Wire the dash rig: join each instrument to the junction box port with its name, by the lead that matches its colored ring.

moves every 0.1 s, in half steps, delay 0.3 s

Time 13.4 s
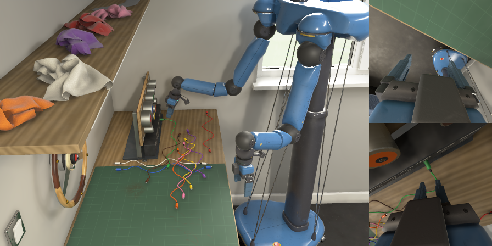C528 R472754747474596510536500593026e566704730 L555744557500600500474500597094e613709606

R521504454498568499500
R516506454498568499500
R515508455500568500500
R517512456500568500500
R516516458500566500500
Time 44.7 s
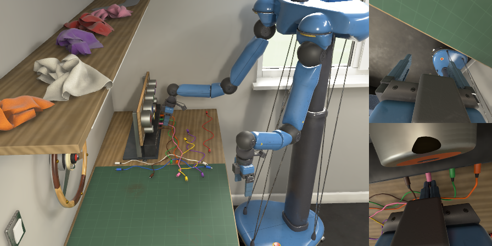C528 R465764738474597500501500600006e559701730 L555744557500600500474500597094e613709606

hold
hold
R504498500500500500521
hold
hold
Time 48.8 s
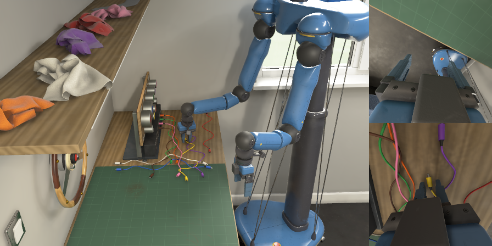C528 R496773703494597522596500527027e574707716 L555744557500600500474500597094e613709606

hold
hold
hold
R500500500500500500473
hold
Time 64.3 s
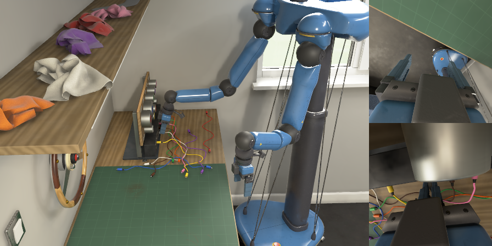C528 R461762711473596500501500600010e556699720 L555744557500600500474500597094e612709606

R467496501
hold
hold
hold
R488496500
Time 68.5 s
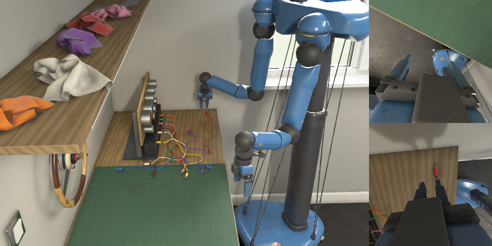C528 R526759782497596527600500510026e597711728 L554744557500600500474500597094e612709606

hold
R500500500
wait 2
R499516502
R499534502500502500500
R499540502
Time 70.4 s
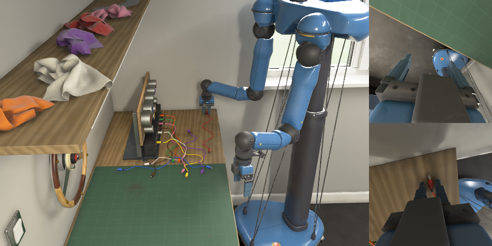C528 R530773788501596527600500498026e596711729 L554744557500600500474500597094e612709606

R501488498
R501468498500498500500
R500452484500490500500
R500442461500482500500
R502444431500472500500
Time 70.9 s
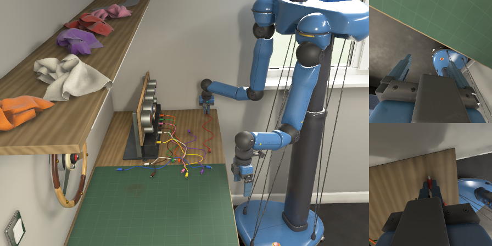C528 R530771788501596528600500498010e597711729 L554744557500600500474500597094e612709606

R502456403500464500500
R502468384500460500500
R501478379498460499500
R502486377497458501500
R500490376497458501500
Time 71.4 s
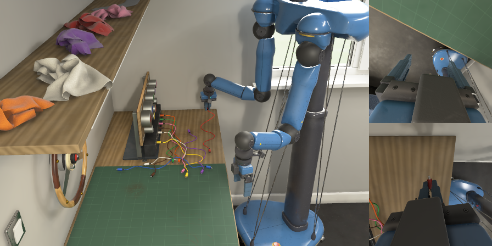C528 R530757770494596528597500522010e605711724 L554744557500600500474500597094e612709606

R494492378498458499500
R487492378498458499500
R473496379497458501500
R453498383497458501500
R432500396498458499500
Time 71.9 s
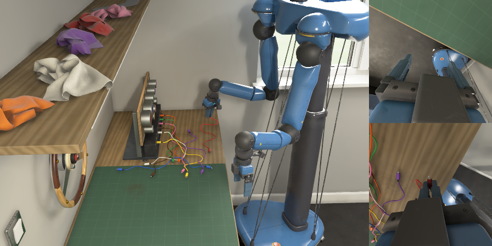C528 R530753737484596523581499559010e618710725 L554744557500600500474500597094e612709606

R414504411498458499500
R398506429498458499500
R387508448499456502500
R381510461499458502500
R380512467499458502500
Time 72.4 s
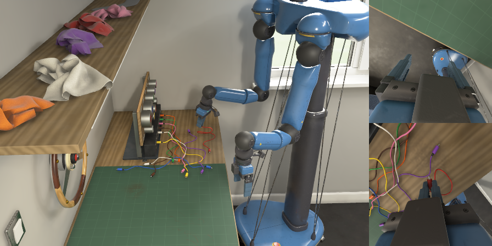C528 R513753709477596515552499585010e603711726 L554744557500600500474500597094e612709606

R382516471499458502500
R388524477500462500500
R402528485500468500500
R421528495499480502500
R444520499499490502500
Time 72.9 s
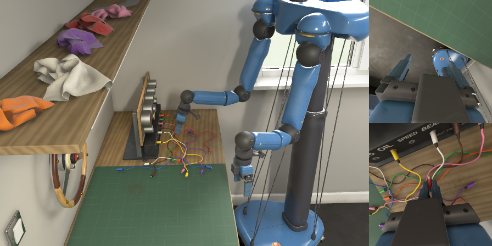C528 R481757699473596504514500599010e576707718 L554744557500600500474500597094e612709606

R466508503
R483502501
hold
hold
hold
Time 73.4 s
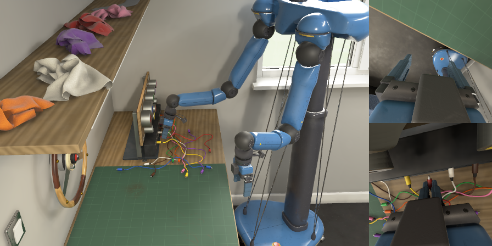C528 R464763697473596500501500600010e558700715 L554744557500600500474500597094e612709606

R493500500
R486500501
R483498501
R484500500
R484498500
R478498501
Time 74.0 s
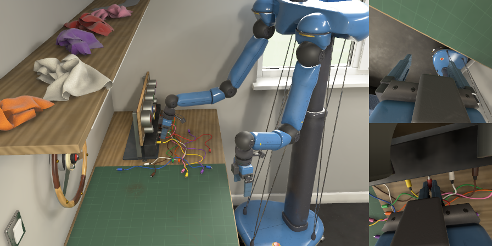C528 R462763697473596501501500600010e556698715 L554744557500600500474500597094e612709606

R471498501
R467498501
hold
R471500501
hold
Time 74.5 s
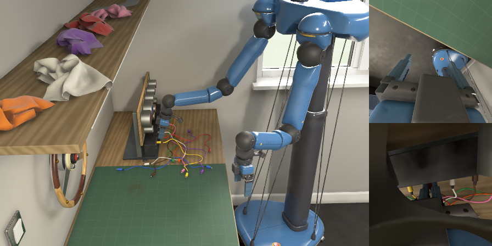C528 R459763697475597501501500600011e551695714 L555744557500600500474500597094e612709606

hold
R490500501
R503500499
R505500499
R504500500499498502500
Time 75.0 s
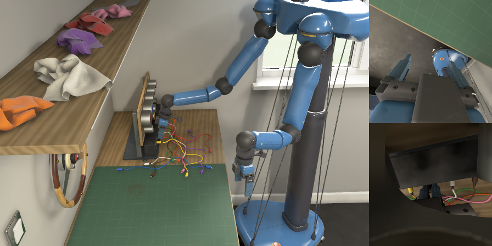C528 R459763697476597501501500600011e549694714 L555744557500600500474500597094e612709606

R504500500
hold
R502498501 B500500500
R503498499
hold
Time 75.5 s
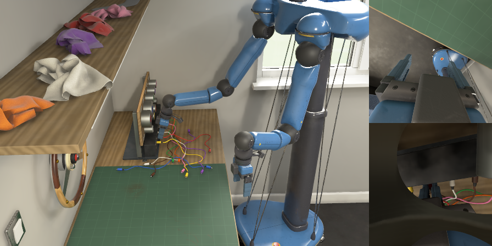C528 R459763697472596500500500600010e553697715 L554744557500600500474500597094e612709606

hold
R500498500500500500516
hold
hold
hold
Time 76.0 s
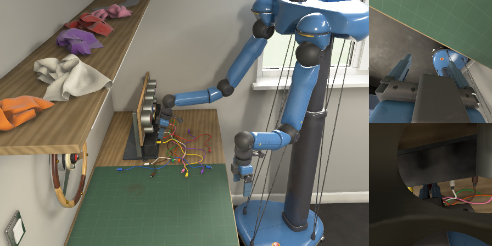C528 R459763697473596500500500600010e552697715 L554744557500600500474500597094e612709606

hold
R503500499
hold
R512490500
R523478500
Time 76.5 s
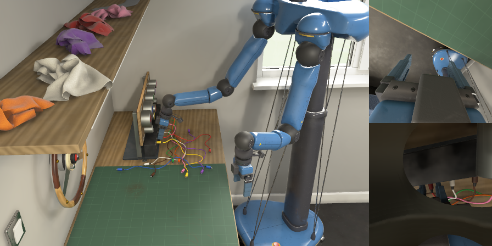C528 R459762697473596500500500600026e552696715 L554744557500600500474500597094e612709606

R539470493502496501500
R553464483505490503500
R554470458509482508500
R545480434513476510500
R529490417514474511500
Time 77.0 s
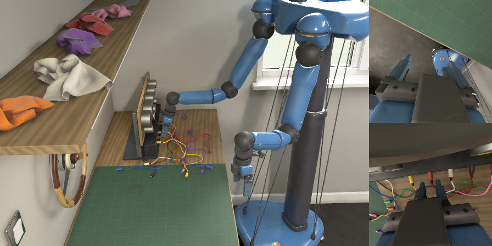C528 R465757696472596500498499600026e558700715 L554744557500600500474500597094e612709606

R511494411513474513500
R501496421510478511500
R499496436507482509500
R500498458503490507500
R498498476501496503500
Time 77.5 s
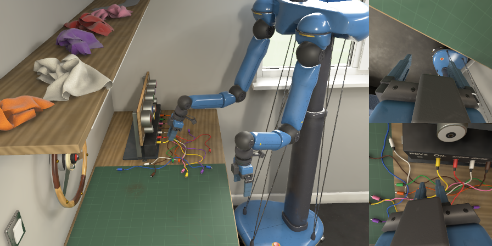C528 R474753676461592504476486596026e568704710 L554744557500600500474500597094e612709606

R500498488
hold
hold
hold
B504504500
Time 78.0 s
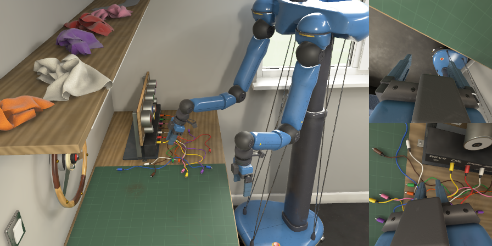C528 R473753668458591504470483594026e567702706 L554744557500600500474500597094e612709606

B511512499
B519521498
B524528498
B527530498
B526528498
B521523499
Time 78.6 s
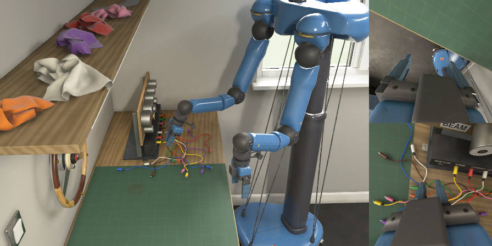C528 R470752662458591503471483594026e564703700 L550743551500600499474501597094e609709601

B513515499
hold
hold
hold
hold
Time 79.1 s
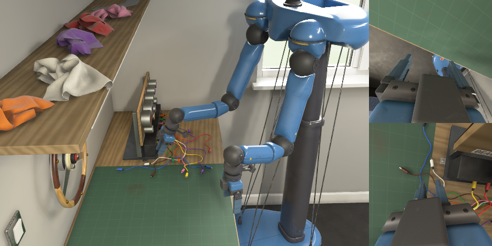C528 R461753645458591504471482594026e556702684 L540745533500600501475499597094e600709584

R498502496
hold
hold
hold
hold
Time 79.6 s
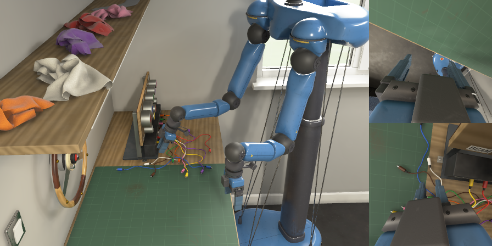C528 R462752648458591504471483594026e556703685 L542744536500600500475500597094e600709585

hold
E497500
E480500
E450500
E416500
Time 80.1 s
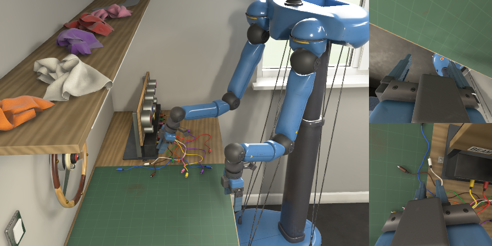C528 R462753647458591504471483594026e556702684 L542744536500600500475500597094e600709584

E390500
E378500
E383500
E404500
E438500
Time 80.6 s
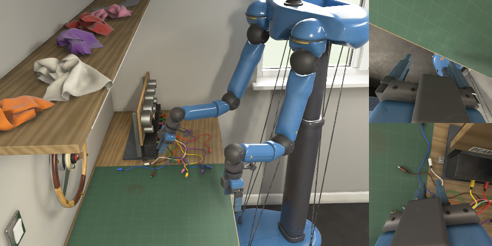C528 R462753647458591504471483594026e556703684 L542744535500600500475500597094e600709585

hold
hold
hold
hold
hold
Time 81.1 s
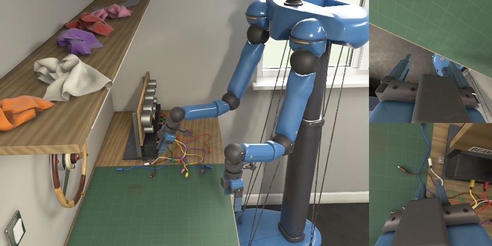C528 R462753647458591504471483594026e556703684 L542744535500600500475500597094e600709585

hold
R511500487
R520502474
R507510471
R480518480
R448526506
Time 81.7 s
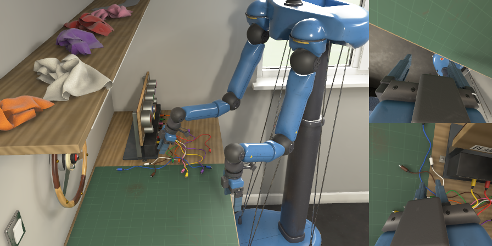C528 R463753645458591504471483594026e557703684 L541744535500600500475500597094e600709585

R424528526
R427526528
R443522517
R465516507
R482508501
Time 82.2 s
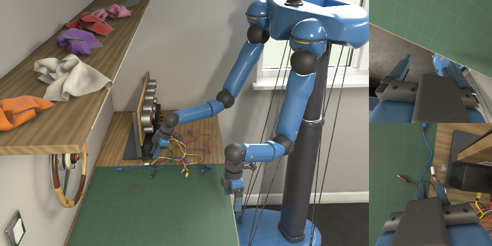C528 R452759645458591504471482594026e548698681 L542744535500600500475500597094e600709585

R492502500
hold
hold
hold
R500516500500500500492
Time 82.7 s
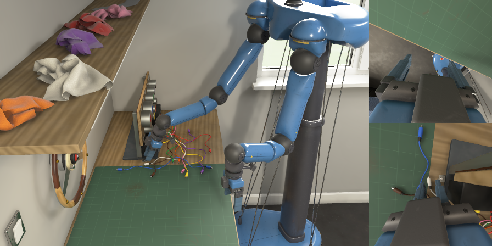C528 R445762647458591504471483594026e539692679 L542744535500600500475500597094e600709585

R500534500500502500500
R500538500
R499534498
R500524500
R500512500
hold
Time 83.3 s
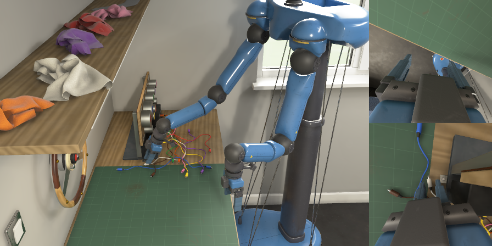C528 R445768647458591504472483594026e537690678 L542744535500600500475500597094e600709585

hold
hold
R500502500500500500481
hold
hold
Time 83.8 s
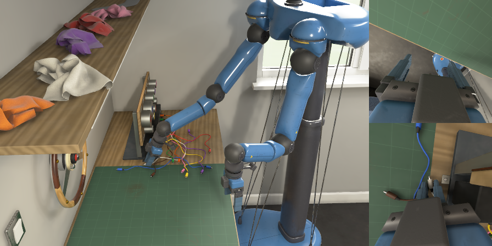C528 R444772647458591504472483595018e535688677 L542744535500600500475500597094e600709585

hold
hold
hold
hold
hold
R500480500
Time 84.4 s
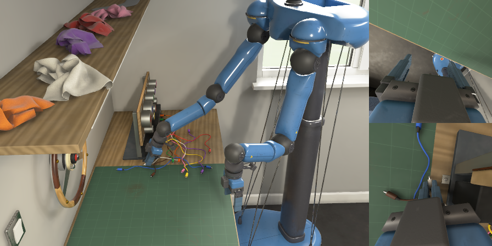C528 R444772647458591504472483594011e535688677 L542744535500600500475500597094e600709585

R500456500500502500500
R508432498498504499500
R521418492496508499500
R554426477494510500500
R585444469493512498500
R596458497493512498500
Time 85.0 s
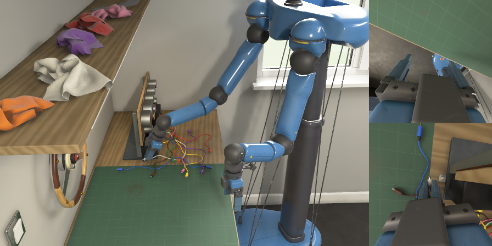C528 R445763646458591504474484595011e540692679 L541744535500600500475500597094e600709585

R589464538493512498500
R561464581493514498500
R533462607493514498500
R519462617493512498500
R511464619494514500500
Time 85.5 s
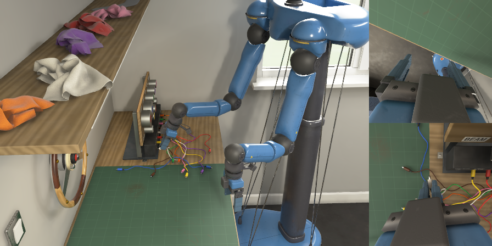C528 R467747648460592502485491598011e558703685 L542744535500600500475500597094e600709585

R497474613494514500500
R481488598494512500500
R460506558496508501500
R445520519498506501500
R455516502
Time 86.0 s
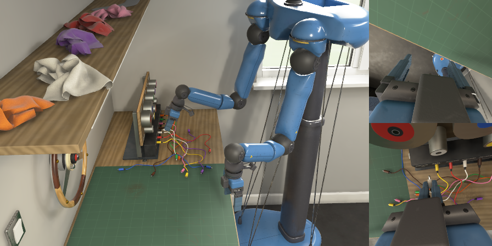C528 R470738680461592500497499600011e567708697 L542744535500600500475500597094e600709585

R473504499
R487500499
hold
R502498501
hold
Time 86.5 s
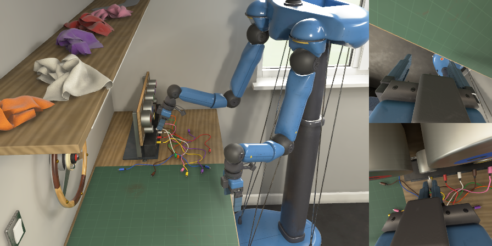C528 R459741684461592500501500600011e559706698 L541744535500600500475500597094e600709585

hold
hold
hold
R494498500
R488496501
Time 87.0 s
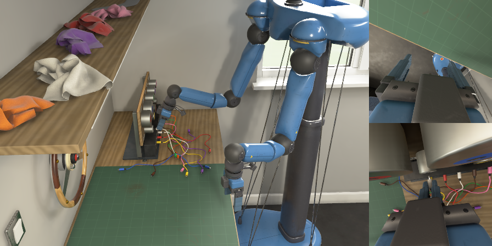C528 R459741684461592500501500600011e559706698 L542744535500600500475500597094e600709585

R485498500
R485500500
R484498500
R477498500
R471498501
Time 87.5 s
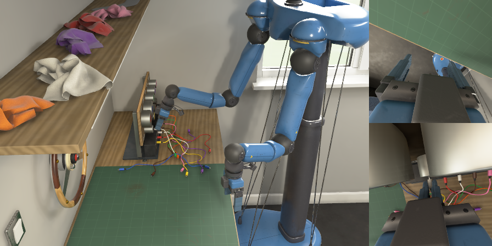C528 R457741684461592500501500600011e557705698 L542744535500600500475500597094e600709585

R463498502
R467498501
hold
hold
R490496501
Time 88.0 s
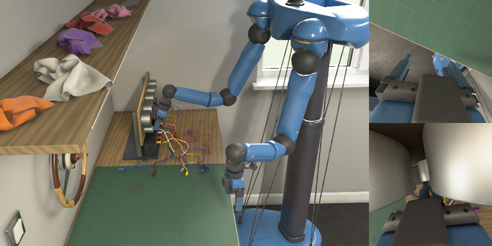C528 R455741684464593500501500600011e553703697 L542744535500600500475500597094e600709585

R502496501
R506496500
hold
R504496499
hold
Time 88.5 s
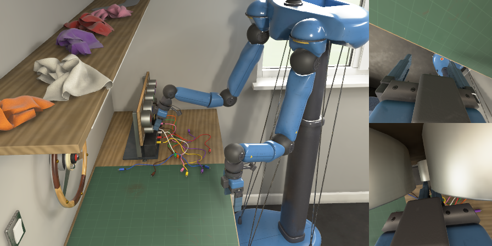C528 R455741684461592500501500600010e554704697 L541744535500600500475500597094e600709585

R502498501 B500500500
hold
hold
R502498499
R502498499500500500516
hold
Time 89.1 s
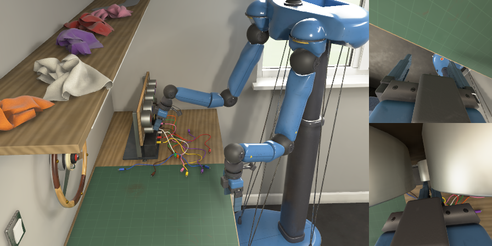C528 R455741684461592500501500600010e555704698 L541744535500600500475500597094e600709585

hold
hold
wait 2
R502498501
R512488499
R526474497500498500500
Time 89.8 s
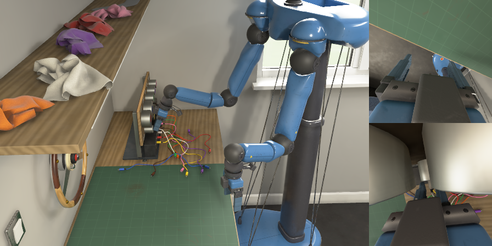C528 R455741684461592500501500600026e555704698 L541744535500600500475500597094e600709585

R544468488501482498500
R561468480501464498500
R569476471499448498500
R571488462501436496500
R569498457501430496500
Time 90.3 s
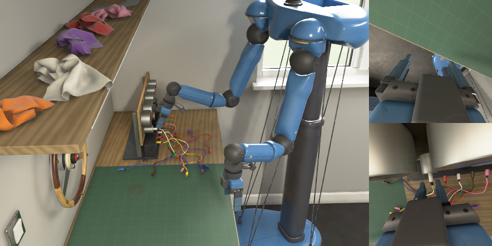C528 R459737684461592499498500600026e559706698 L541744535500600500475500597094e600709585

R568508453501430496500
R566514451503430497500
R563518450501430498500
R563520450501430498500
R561520449503430497500
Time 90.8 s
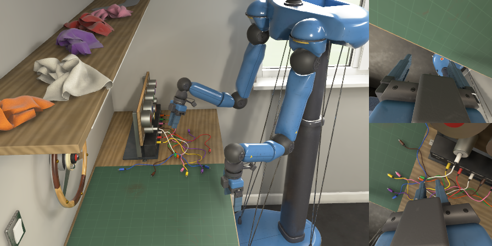C528 R480733673471593478440500580026e569709700 L541744535500600500475500597094e600709585

R561522449503430497500
R561524449502430499500
R559526449502432499500
R559528449504432499500
R555534450504430501500
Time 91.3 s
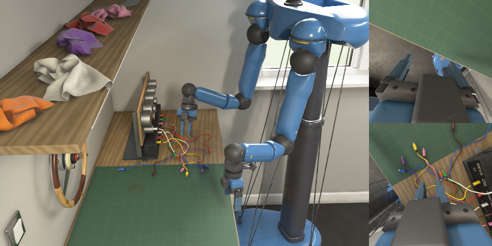C528 R497739659492594468403500524026e574710699 L541744535500600500475500597094e600709585

R552542453502430501500
R547548459502432501500
R540554463502436501500
R530552471502446501500
R520546480501458502500
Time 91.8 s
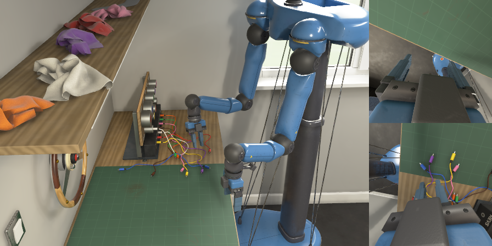C528 R513748645512596473409500458026e575710696 L541744535500600500475500597094e600709585

R513534488500472500500
R509524494500486500500
R505512497500494500500
hold
hold
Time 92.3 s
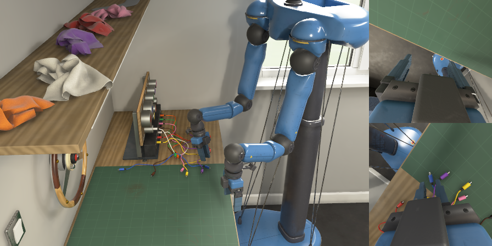C528 R521762637522596483438500422026e574709692 L541744535500600500475500597094e600709585

R501508498500500500490
R505516495
R509520494498498501500
R509522495
R507524496
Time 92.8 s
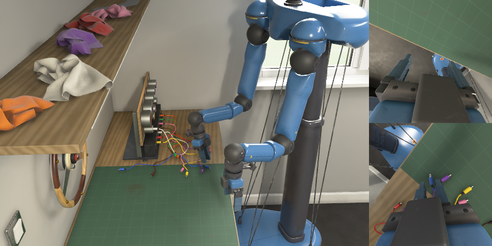C528 R521764637522596484440500420026e574709692 L541744535500600500475500597094e600709585

R504522499
R497520503
R493516506
R489508505
R489504507
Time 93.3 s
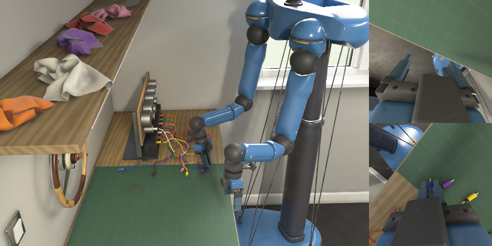C528 R523770635522596483441500419016e575709692 L541744535500600500475500597094e600709585

hold
hold
hold
hold
hold
